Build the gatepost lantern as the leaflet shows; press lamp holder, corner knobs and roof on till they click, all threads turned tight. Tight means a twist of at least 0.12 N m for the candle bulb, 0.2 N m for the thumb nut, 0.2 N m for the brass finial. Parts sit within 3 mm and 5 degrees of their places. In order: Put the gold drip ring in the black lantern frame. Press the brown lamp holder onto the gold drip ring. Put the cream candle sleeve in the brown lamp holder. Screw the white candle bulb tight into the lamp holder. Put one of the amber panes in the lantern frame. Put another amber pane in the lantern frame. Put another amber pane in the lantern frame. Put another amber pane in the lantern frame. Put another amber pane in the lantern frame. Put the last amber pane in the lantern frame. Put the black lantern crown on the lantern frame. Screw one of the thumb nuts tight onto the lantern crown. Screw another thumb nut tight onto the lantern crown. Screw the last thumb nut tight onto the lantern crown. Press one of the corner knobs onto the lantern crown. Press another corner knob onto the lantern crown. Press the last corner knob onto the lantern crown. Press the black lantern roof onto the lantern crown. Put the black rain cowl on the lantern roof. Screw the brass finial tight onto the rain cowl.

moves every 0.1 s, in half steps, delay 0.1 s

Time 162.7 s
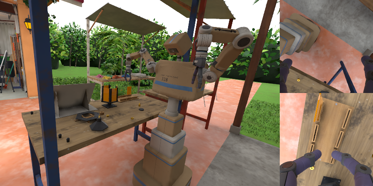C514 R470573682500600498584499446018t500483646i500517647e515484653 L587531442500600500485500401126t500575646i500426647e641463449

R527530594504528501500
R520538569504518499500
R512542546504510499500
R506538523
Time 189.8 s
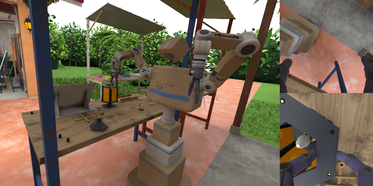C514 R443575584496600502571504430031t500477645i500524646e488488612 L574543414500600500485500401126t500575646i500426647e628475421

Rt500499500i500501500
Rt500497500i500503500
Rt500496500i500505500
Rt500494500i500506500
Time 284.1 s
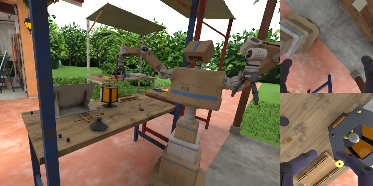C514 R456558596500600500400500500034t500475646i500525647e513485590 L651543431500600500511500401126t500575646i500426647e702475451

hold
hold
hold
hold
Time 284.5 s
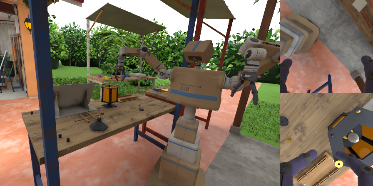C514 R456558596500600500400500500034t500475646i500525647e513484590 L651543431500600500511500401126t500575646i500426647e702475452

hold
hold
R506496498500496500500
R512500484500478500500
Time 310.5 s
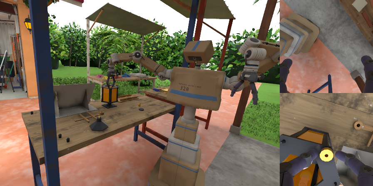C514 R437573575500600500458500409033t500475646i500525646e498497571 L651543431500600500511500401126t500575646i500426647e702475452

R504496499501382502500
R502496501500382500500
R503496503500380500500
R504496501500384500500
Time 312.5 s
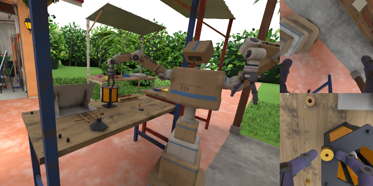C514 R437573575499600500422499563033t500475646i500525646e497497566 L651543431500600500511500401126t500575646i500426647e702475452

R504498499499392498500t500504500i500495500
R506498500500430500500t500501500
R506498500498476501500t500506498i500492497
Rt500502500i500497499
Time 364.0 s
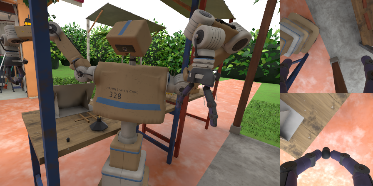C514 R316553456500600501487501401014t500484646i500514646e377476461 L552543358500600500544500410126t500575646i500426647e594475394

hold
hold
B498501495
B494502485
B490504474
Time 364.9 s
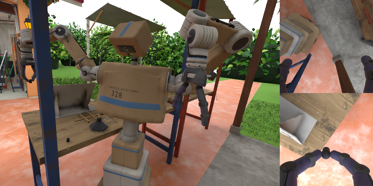C514 R321553481500600500476500403014t500484646i500514646e383476479 L546543358500600500534500406126t500575646i500426647e591475389

B474511431
B473512427
B471513423
B470514419
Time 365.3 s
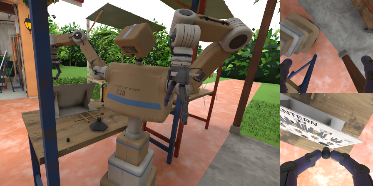C514 R339553525500600500457500410014t500484646i500514646e398476511 L534543359500600500514500401126t500575646i500426647e584475381

B470514420
R502496499501500502500 B470513420
B471513423
B473512429
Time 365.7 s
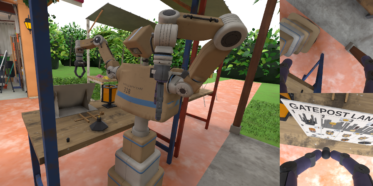C514 R370553571500600500437500423014t500484646i500514646e425476544 L520543364500600500490500400126t500575646i500426647e574475373

B474511433
B477510439
B480509446
B483507456
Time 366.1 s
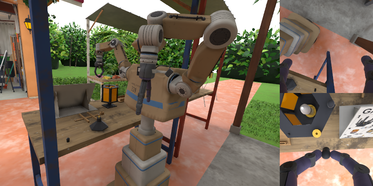C514 R404553604500600500423500437014t500484646i500514646e453476565 L510543370500600500471500404126t500575646i500426647e564475368

B487505467
B491504476
B496502487
hold
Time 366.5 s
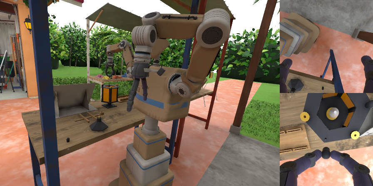C514 R425553618500600500416500445014t500484646i500514646e469476574 L505543374500600500460500408126t500575646i500426647e559475366

hold
hold
hold
hold
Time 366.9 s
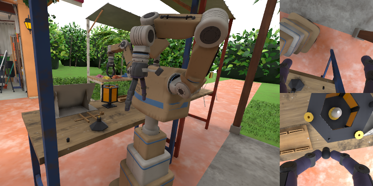C514 R426553619500600500416500446014t500484646i500514646e470476575 L504543374500600500460500409126t500575646i500426647e558475366

hold
hold
R496514499500496500500
R490530501500492500500
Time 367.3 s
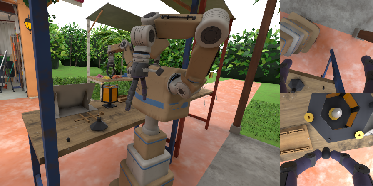C514 R427553619500600500416500446014t500484646i500514646e470476575 L504543374500600500460500408126t500575646i500426647e558475366

R488538501500494500500
R492538500500496500500
R498530499
R502520499
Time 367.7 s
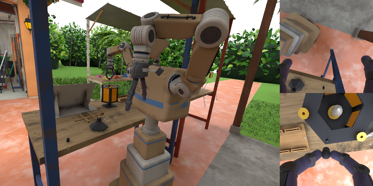C514 R424561619500600500418500442014t500484646i500514646e468480578 L504543375500600500460500408126t500575646i500426647e558475366

R504508499
hold
hold
R502496499
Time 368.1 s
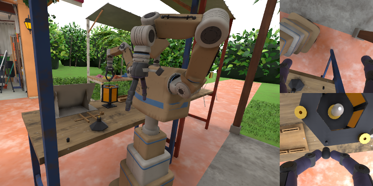C514 R424564619500600500418500442014t500484646i500514646e469481579 L504543374500600500460500408126t500575646i500426647e558475366

hold
R505506495500498500500
R507522488502498499500
R507530488
R504526493
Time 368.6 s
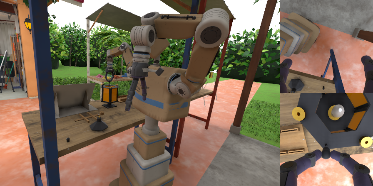C514 R424567617501600501419501441014t500484646i500514646e469481580 L504543374500600500460500408126t500575646i500426647e558475366

R503518497
hold
hold
hold
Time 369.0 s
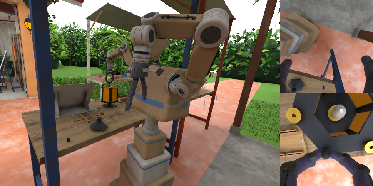C514 R424571617501600501419501441014t500484646i500514646e470483582 L504543374500600500460500408126t500575646i500426647e558475366

hold
hold
R504496501
hold
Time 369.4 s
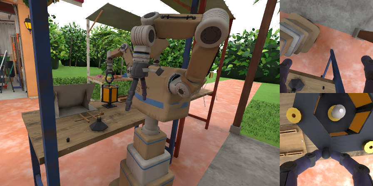C514 R424571617501600501419501441014t500484646i500514646e470483582 L504543374500600500460500408126t500575646i500426647e558475366

hold
R502498501
hold
Rt500509496i500490496
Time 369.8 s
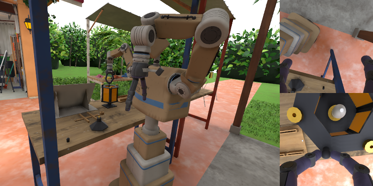C514 R424571617501600501419501441014t500484646i500514646e470483582 L504543374500600500460500408126t500575646i500426647e558475366

R504502499t500518492i500477489
R504508499t500527486i500464479
R502512499t500528484i500461475
R502514499500498500500t500527485
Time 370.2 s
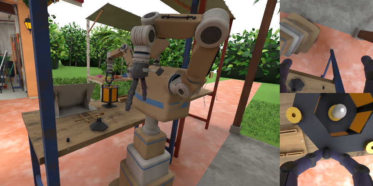C514 R425572617500600501419501441012t500486645i500514646e470483582 L504543374500600500460500408126t500575646i500426647e558475366

R502516499i500460475
R502516499i500461476
R502516499500500500500t500526486i500460475
hold
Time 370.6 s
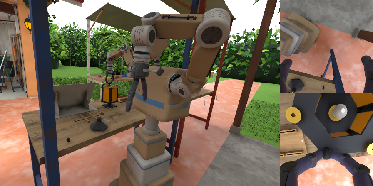C514 R425572617500600502419501441011t500487644i500515646e470483583 L505543374500600500460500408126t500575646i500426647e558475366

R500514500
hold
R500512500
R500504500
R500496500
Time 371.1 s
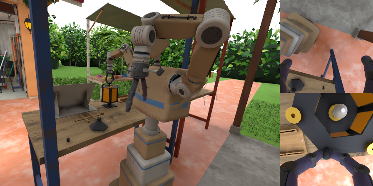C514 R425572617500600502419501441011t500486644i500514646e470483583 L504543374500600500460500408126t500575646i500426647e558475366

R500492500
R501490502
hold
hold
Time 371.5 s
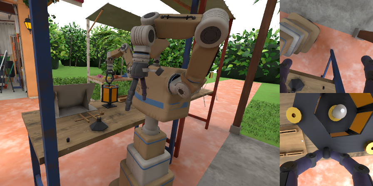C514 R425572617501600501419501441011t500486645i500514646e470483582 L504543374500600500460500408126t500575646i500426647e558475366

R504496499
R504496499500500500500
hold
hold
Rt500523488i500466480
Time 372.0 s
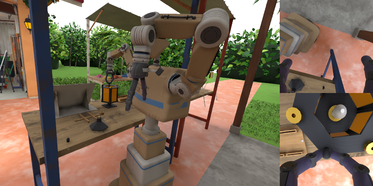C514 R425572617501600501419501441011t500486645i500514646e470483582 L504543374500600500460500408126t500575646i500426647e558475366

Rt500510496i500484494
Rt500499500i500501500
Rt500497500i500502500
Rt500496500i500504500
Rt500494500i500506500
Ri500506500
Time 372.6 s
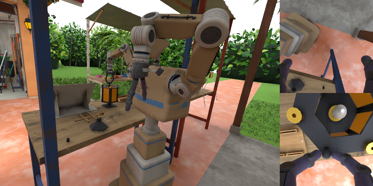C514 R425572617501600501419501441019t500481645i500518646e470483582 L504543374500600500460500408126t500575646i500426647e558475366

Ri500504500
hold
R502476499t500499501
R502452499
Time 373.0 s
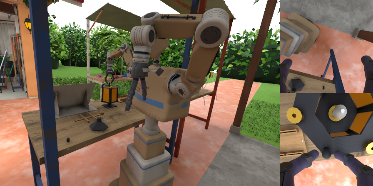C514 R425571617501600501419501441028t500477645i500522647e470483582 L504543374500600500460500408126t500575646i500426647e558475366

R504434493501496502500
R507428486500494500500
R509446473500490500500
R512470460500486500500e521482486
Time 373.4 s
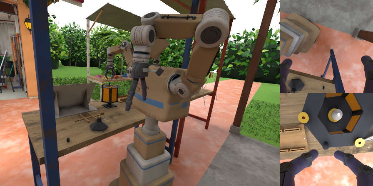C514 R425558615500600502421501438029t500477646i500522647e471478577 L504543374500600500460500408126t500575646i500426647e558475366

R513490462500486500500e524492498
R511500470498488501500e517498504
R508502481498492499500e507500504
R504500493
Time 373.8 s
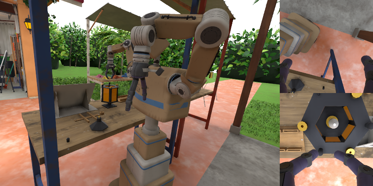C514 R427557608500600501428501431029t500477646i500522647e477475576 L504543374500600500460500408126t500575646i500426647e558475366

R502498499500500500500
hold
hold
B502503506
B506510517
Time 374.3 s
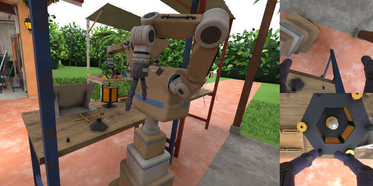C514 R427557607500600501428501431029t500477646i500522647e477475576 L504543374500600500460500408126t500575646i500426647e558475366

B512518531
B516526544
R502494491 B520533555
B523538565
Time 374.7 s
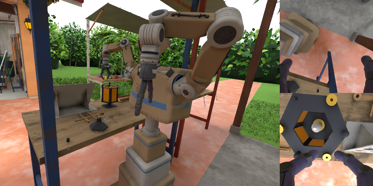C514 R416557589500600501434501425029t500477646i500522647e469475562 L513543364500600500468500405126t500575646i500426647e568476360

B525542572
B525543573
B526545575
B525542571
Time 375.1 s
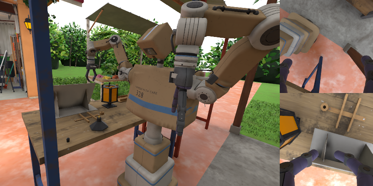C514 R396557542500600501451501413029t500477646i500522647e453475527 L537543341500600500488500401126t500575646i500426647e592475349

B522538563
B519532555
B516526544
B511518530
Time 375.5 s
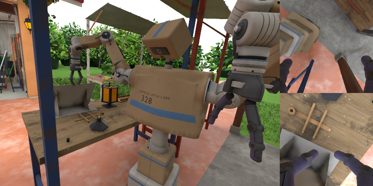C514 R388557495500600502469501405029t500477646i500522647e446475491 L565543325500600500507500400126t500575646i500426647e617475344

B506509516
hold
hold
hold
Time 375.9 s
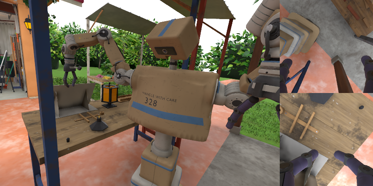C514 R387557480499600502475501403029t500477646i500522647e445475480 L574543321499600500513500401126t500575646i500426647e624475343

hold
hold
hold
hold
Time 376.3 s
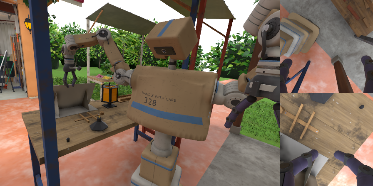C514 R386557481499600501474501403029t500477646i500522647e445475480 L573543322500600500513500401126t500575646i500426647e624475343

R504500499500498500500
R513510486500490500500
R526522473498482501500e508512529
R544542455498470501500e508528554
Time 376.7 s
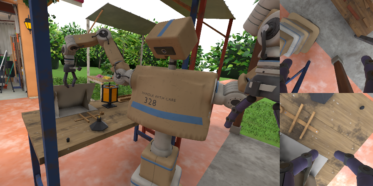C514 R387558480500600501477501403029t500477646i500522647e445475480 L573543322500600500513500401126t500575646i500426647e624475343

R556558444500460500500e500544562
R557568434500454500500e484554556
R550570429499454498500e471548530
R542572425499454498500
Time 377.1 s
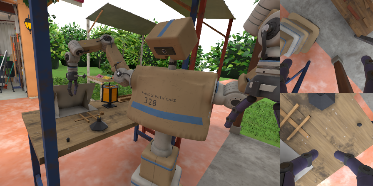C514 R397571468499600501505501400029t500477646i500522647e445483493 L573543322500600500513500401126t500575646i500426647e624475343

R535574419499454498500
R527572414498454499500
R521572414498454501500
R516572417498454501500
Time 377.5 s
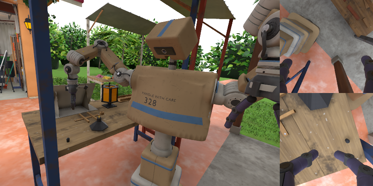C514 R405589448500600501542501409029t500477646i500522647e430495487 L573543322500600500513500401126t500575646i500426647e624475343

R511572423498456501500e430562446
R506570434498462501500e440562445
R505566447498470501500e453564454
R506556466498482501500
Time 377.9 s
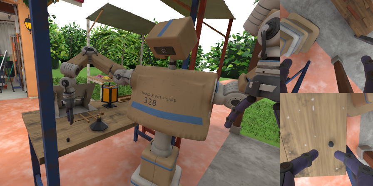C514 R407603434500600501566500425029t500477646i500522647e419505478 L573543322500600500513500401126t500575646i500426647e624475343

R505550480498490501500
R501538489
R501524498
R502512501501500502500
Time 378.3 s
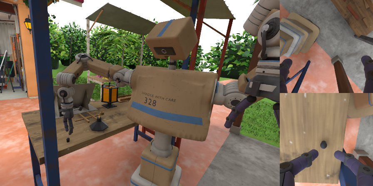C514 R407615428501600500573500432029t500477646i500522647e414515473 L573543322500600500513500401126t500575646i500426647e624475343

hold
hold
hold
R497510505
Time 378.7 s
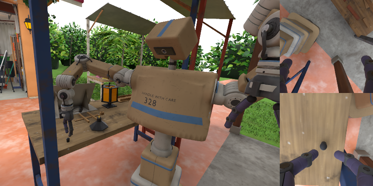C514 R407617428500600500573500432029t500477646i500522647e413517472 L573543322500600500513500401126t500575646i500426647e624475343

R492526508
R491534506498502501500
R497534505
R502528501
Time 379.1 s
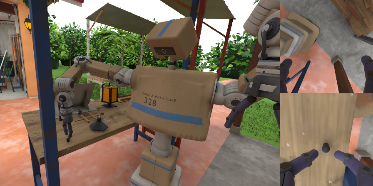C514 R406622429500600500573500431029t500477646i500522647e412520472 L573543322500600500513500401126t500575646i500426647e624475343

R504518501
R502508501
hold
hold
